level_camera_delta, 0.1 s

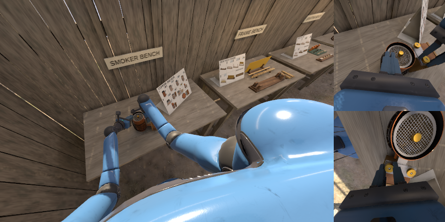R -148 732 485, -1 100 0, -44 0 90, 23. L -279 716 495, 26 50 83, 95 0 -30, 3. Base. Head -25 52. Camera 904, 0 79 61, 100 0 0

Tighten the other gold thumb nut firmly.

R500500500500554499477 L500503500499500500503 B500500500
